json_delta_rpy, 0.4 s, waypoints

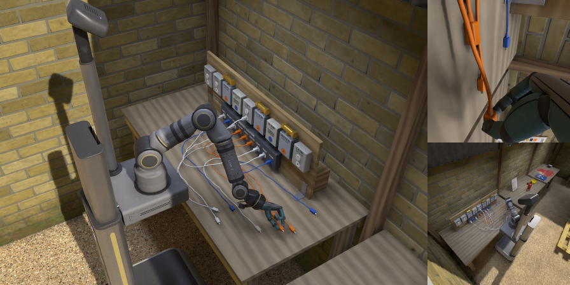R 424 -387 55, -4 -76 -65, 100 -5 0, 2, tips 13 29 104, 13 51 105, 5 37 56. Base. Camera -302 -1164 1318, 38 68 -63, 87 -50 -1

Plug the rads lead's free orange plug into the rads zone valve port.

{"arm": {"position": {"x": 6.3, "y": 36.3, "z": 72.5}, "rotation": {"roll": 0.3, "pitch": 0.4, "yaw": 9.2}, "grip": 0.00, "thumb": {"thumb_x": 0.4, "thumb_y": 9.6, "thumb_z": -3.2}, "index": {"index_x": 2.2, "index_y": -11.1, "index_z": -4.0}, "middle": {"middle_x": 0.0, "middle_y": 1.1, "middle_z": -3.0}}, "base": {"forward": 0.0, "left": 0.2, "turn_left": 0.0}}
